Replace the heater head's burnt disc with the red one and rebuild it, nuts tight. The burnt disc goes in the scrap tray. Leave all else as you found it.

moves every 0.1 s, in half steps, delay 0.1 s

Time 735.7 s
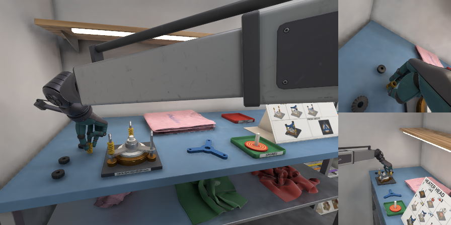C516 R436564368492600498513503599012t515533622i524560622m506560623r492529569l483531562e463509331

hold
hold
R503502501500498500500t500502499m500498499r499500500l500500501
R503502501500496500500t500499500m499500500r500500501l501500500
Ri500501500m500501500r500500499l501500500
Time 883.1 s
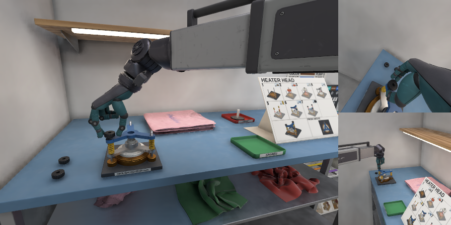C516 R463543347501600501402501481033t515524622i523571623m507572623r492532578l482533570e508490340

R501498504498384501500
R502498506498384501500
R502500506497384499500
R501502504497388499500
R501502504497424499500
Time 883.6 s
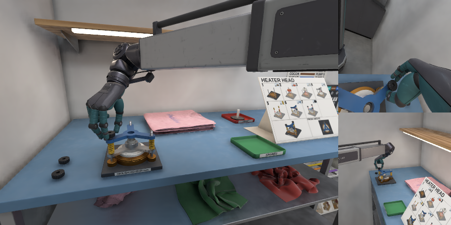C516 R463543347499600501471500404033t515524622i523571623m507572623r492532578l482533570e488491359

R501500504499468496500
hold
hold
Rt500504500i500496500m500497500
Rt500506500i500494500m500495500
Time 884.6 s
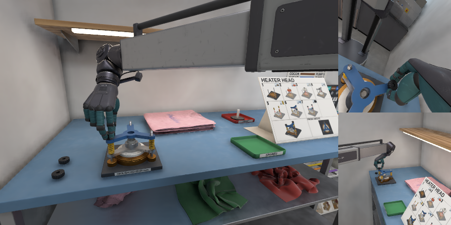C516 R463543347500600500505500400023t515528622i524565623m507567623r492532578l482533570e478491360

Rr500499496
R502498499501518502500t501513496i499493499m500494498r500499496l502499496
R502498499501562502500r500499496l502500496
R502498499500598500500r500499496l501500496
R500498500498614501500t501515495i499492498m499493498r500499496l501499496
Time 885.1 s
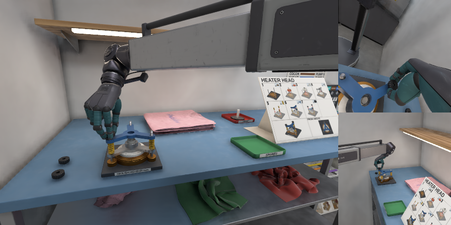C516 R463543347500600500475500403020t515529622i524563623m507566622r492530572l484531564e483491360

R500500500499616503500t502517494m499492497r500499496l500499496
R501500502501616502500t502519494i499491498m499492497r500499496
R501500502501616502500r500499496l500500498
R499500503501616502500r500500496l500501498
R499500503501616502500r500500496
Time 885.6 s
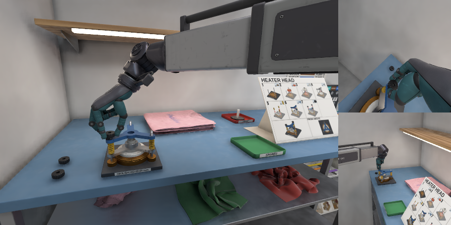C516 R462543347501600499403501476019t514529622i524563623m506565622r492528567l483530558e506491345

R501500504503614501500
R501500504503610501500t503517494i498493498r500500497
R501500504502610499500t503516495m500493498
R501500504502610499500t503515495
R501500504504612499500t503517494i498491498m500491497
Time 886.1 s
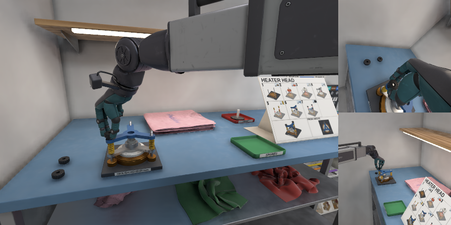C516 R462543347500600498431502572020t515530622i524564623m506566623r492529564l483531557e508491321

R502500506504616499500i498490498
R502500506501618497500
R502498506501616497500t502518494
R504498505501616497500
R503500503499616496500t501517494i499492498m500493497
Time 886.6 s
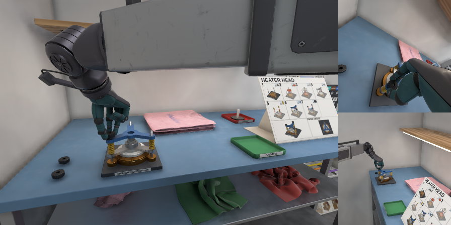C516 R462543348498600499530501595020t516529622i524563623m506565622r492529564l483531557e485491311

R503500503499616496500
R503498503499604496500t501515495i499493498m499495498
R503498503499562496500t501517494i498492498m499493498
R503498503499522498500t502518494i498491498
Rt502519493m500492497
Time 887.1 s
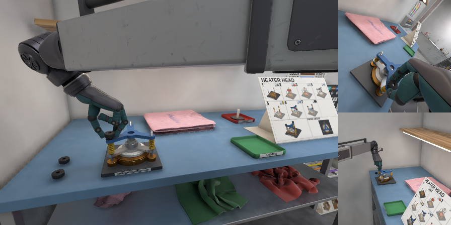C516 R462543348500600500590500543020t515529622i524563623m506565623r492529564l483531557e463491323

hold
Rt501514496i499494499m500495498r500500499
R503498501498496501500t500504499i500498500m500499500r500500499
R503498501498494501500t500499500i500501500m500501500r499500500
Rr499500500
Ri500501500m500501500r500500499
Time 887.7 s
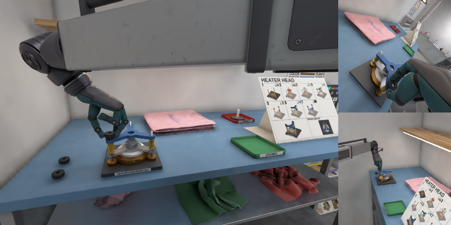C516 R462543348499600500590501544023t516527623i524564623m507566623r492529564l483531557e463491323

Rt500500499i500501500m500502500r500500499
R503498501500488500500t500497500i500504500m500504500
R501498502500446500500t499495499i500508499m500505500r500500503l500500502
R501496502500406500500t499497500i500506500r500501507l500500508
R503496501503388501500r499501505l500501510
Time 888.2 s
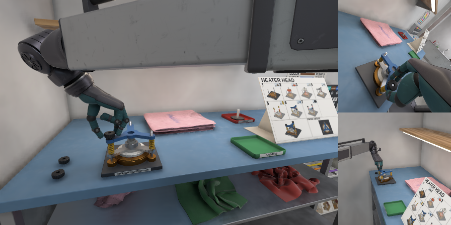C516 R462543348500600499575501566032t515523622i524570623m507571623r492529566l483531558e466491320

R503498501503384501500t500501500r499502509l500500505
R502500499501384502500l500500505
R501500502501384502500l500500505
R503498501501384502500r500501503l500501505
R503498501501386502500l500501502
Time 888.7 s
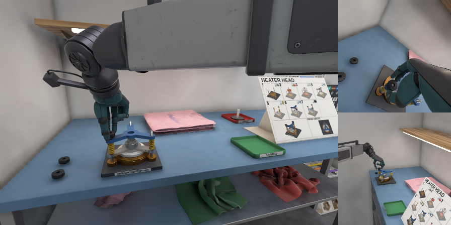C516 R462543347501600499478501597033t515523622i524571623m507572623r491531577l482531568e492490311

R503498501500388504500l500501502
R503500503500388504500
R504498505500390504500
R504498505499390503500
R503498503499388503500
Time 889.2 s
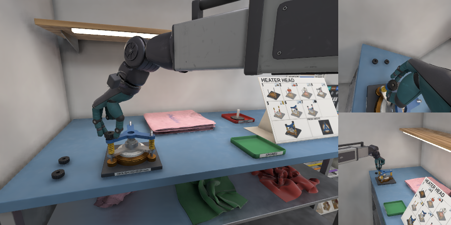C516 R462543347501600500405501531033t515524622i524571623m507572623r492531578l482532570e510490326

R501498504499386503500
R502498506497384503500
R502498506496384501500
R501498504498384501500
R501500504497384499500
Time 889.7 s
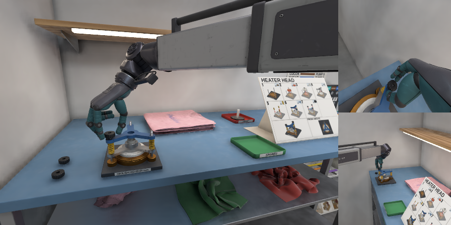C516 R463543347500600501427501432033t515524622i524571623m507572623r492531578l482532570e502490350

R502502506497384499500
R502502506497390499500
R501500504497428499500
R501498502499472498500
R503498501499494498500
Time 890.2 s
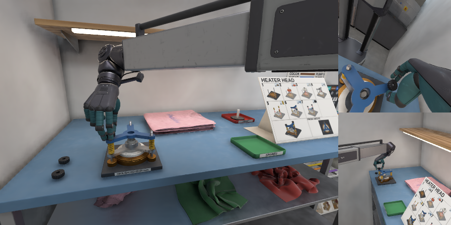C516 R463543347499600500504500400033t515524622i524571623m507572623r492531578l482532570e479491360

hold
Rt500501500i499496500m500499500
R501500502t500505500i499493500m500495500
Ri500493500
Rt500504500m500495500
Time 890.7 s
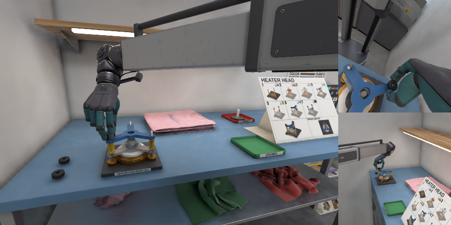C516 R463543347500600500505500400026t515526622i523567623m507569623r492531578l482532570e478491360

Rt500501500i500497500m500499500
Rt500508498i499494499m499497499r500499497l501500499
Rt501515495i499491498m499494497r500499496l501499496
Rt501515495m500493497r500499496l502499496
R501498502500506500500t501513496m500494498r500499496l502499496
R501498502500542500500r500499496l502500496
R502500499500586500500t502513496i498492498r500499496l501499496
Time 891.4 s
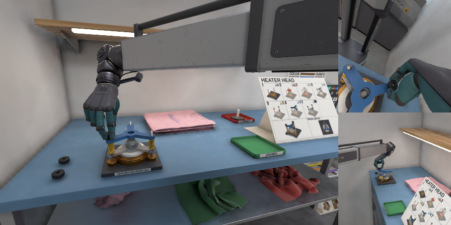C516 R463543347500600500503500400021t515529622i525563623m506566622r492530575l483531566e478491360

R502500499500610500500t502513496i498491498m500494498r500499496l501499496
R501498502500616500500t502516495i498491498m500493498r500499496l500500497
R501500502501616502500t503517494i498490497r500499496
R501500502501616502500t503518494m500492498r500499496l500500498
R501500502501616502500r500499496l500500498
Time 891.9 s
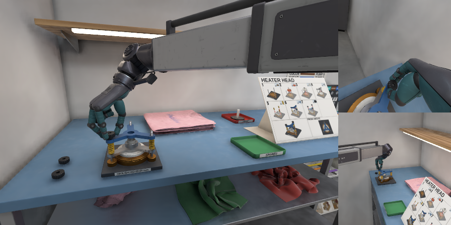C516 R462543347501600500420501440020t515529622i524563623m506565622r492529569l483530560e501491351

R501500502501616502500i498489498r500500496
R501500502503614501500
R501500502503610501500
R503500501503608501500
R503500501502610499500r500501497l501501500
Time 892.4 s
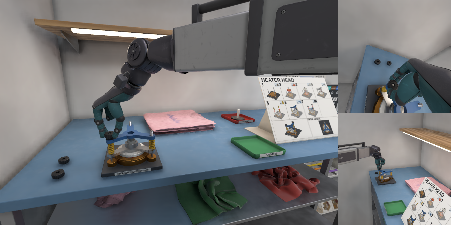C516 R462543347500600499409501541020t515529622i525562623m506565623r492528565l483530557e510491327

R501500504501612497500
R501500504501614497500
R503500503502616499500
R503500503503616497500
R503500503500616496500
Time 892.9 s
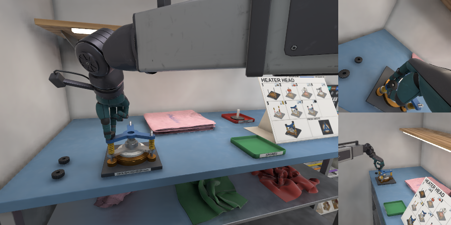C516 R462543348498600498489501599020t515529622i525563623m506565623r492529564l483531556e493491311

R503500503499618496500
R503500503499616498500t502517494m500493497
R503500501499614496500
R503498501499582496500
R501498502499536496500
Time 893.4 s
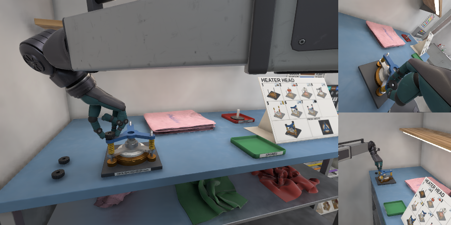C516 R462543348498600500583501556020t516528622i525562623m507565622r492529564l483531556e466491320

hold
hold
R503498501500498500500t501512496i498494498m500495498r500500499
R503498501500496500500t500503500i499499500m500499500r500500499l500500501
Rt500499500i500501500m500501500r499500500l499500500
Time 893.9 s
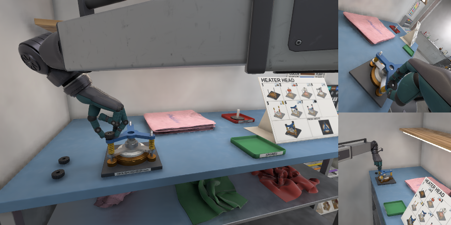C516 R462543348500600500590500543020t516528622i525562623m507565622r493529564l483531556e463491323

Rr499500500l501500500
Ri500501500m500501500r500500499l501500500
R501498502500492500500t500499500m500501500r501500500l501500500
R501498502498452501500t500497500i500503500m500504500
R501496502498410501500t500495500i499508500m500507500r500500503l500500502
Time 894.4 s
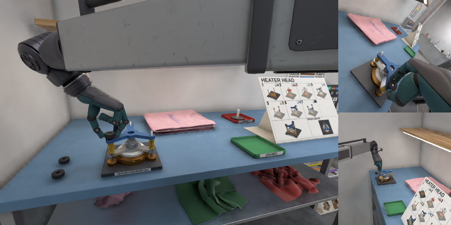C516 R462543348500600500586500550025t516526622i525565623m507567623r493529564l483531556e463491322

R503496501500388500500t500497500m500505500r499501506l499500508
R503498501503384501500t499500500m500501500l500499508
R503498501503384501500i500501500r499500503l500501509
R503498501501384502500r499500505l500501504
R503500501499384503500r499500505l500501503
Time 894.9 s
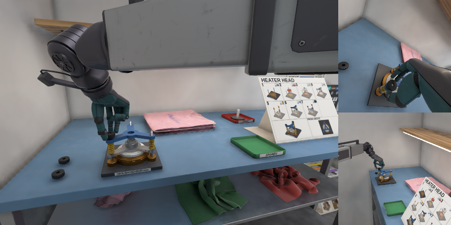C516 R462543347501600499501501600034t515523622i524572623m507572623r492530572l482531565e485490311

R503500501500386504500r500501503l500501502
R503500501501388504500r500501503l500501502
R503498503501390504500r500501502l500501502
R503498503499390503500l500501504
R503498503497390503500
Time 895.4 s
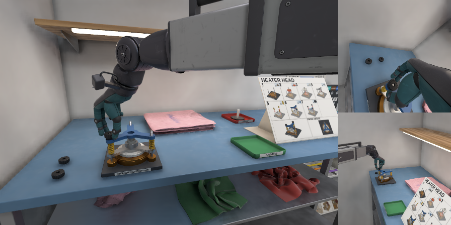C516 R462543347502600500414501551033t515524622i524572623m507572623r491531577l482532568e508490321

R503498503497388503500l500500502
R502498506497386503500
R502500506497384503500
R502500506498384501500
R503498503498384501500
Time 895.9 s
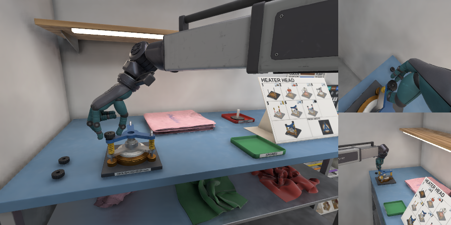C516 R462543347500600501413500451033t515524622i524572623m507572623r491531578l482532570e506491345

R503498503497384499500
R502500506497384499500
R500502504497388499500
R501500504497424497500
R501498504497468497500
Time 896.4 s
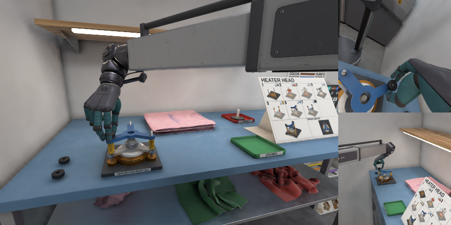C516 R462543347499600500498500400033t515524622i524572623m507572623r491531578l482532570e482491360

hold
hold
R503500501t500501500i500496500m500499500
Rt500505500i500492500m500496500
Rt500505500m500495500
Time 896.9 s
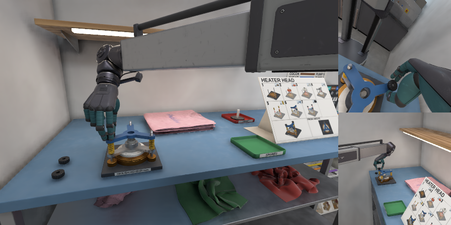C516 R463543347500600499505499400031t515524622i524570623m507571623r491531578l482532570e478491361

Rt500505500m500495500
Rt500501500i500498500m500498500
Rt501505498i499496499m500499499r500500499l501500499
Rt501510497i499494499m499497499r500499496l501499497
Rt501514496i499493499m499495498l502499496
R501498502500504500500t501512496r500499496l502499496
R500500500500538500500t501513496i499492498m500494498r500499496l502500496
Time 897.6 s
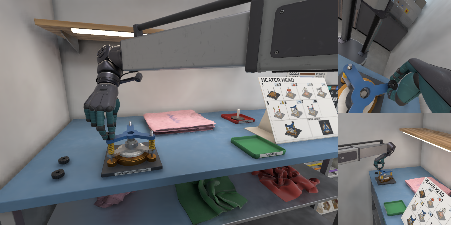C516 R463543347500600499505499400021t515529622i524563623m506566622r492530576l482531567e478491361

R500500500503584501500r500499496l501499496
R502500499501610502500t501513496i498492498r500499496l501499496
R501500502499614503500t501516495i498491498m500494498r500499496l501499496
R501500502498614501500t502517495m500493498r500499496
R501500502500616500500t503518494i498490498m500492498r500499496
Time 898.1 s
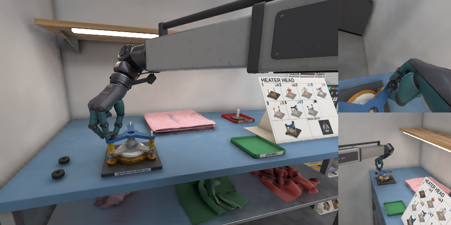C516 R463543347500600500437500423020t514529622i524562623m506565622r492529571l484530561e497491355

R501500502503616501500r500499496l500501499
R501500502503616501500m499492497r500500496l500501499
R501500504501612502500
R501500504503610501500t503516495i498492498m499493497r500500497l500501499
R501500504502610499500
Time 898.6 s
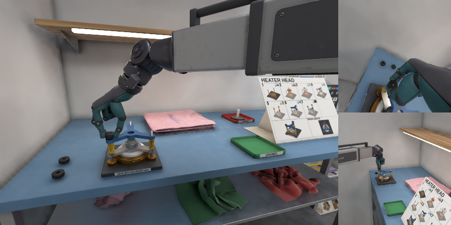C516 R462543347500600498402501519019t514529622i524562623m506565622r492528566l483530558e511491332

R501500504502610499500t502518494i498491498r500500497
R503500503501610497500
R503500503503614497500
R504500505503616497500
R504500505501616497500
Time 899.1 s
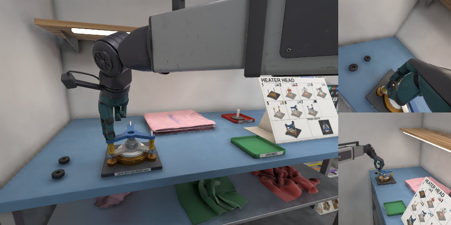C516 R462543347499600498466501594019t514530622i524562623m506565622r492528564l483531556e498491313

R504500505501616497500
R503500503500616496500
R503500503499616496500
R505500502497614499500
R505498502499584498500
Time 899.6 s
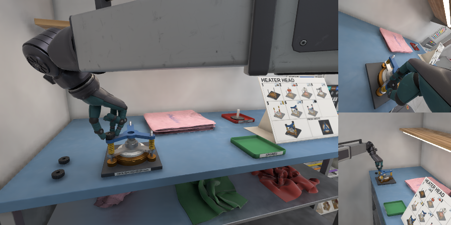C516 R462544348499600500568501574019t515529622i524562623m506565622r492528564l483531556e470491316

R503498501499538496500
hold
hold
Rt500513496i499493499m500495499
R504498500498496501500t500504499i500498500m500499500r500500499
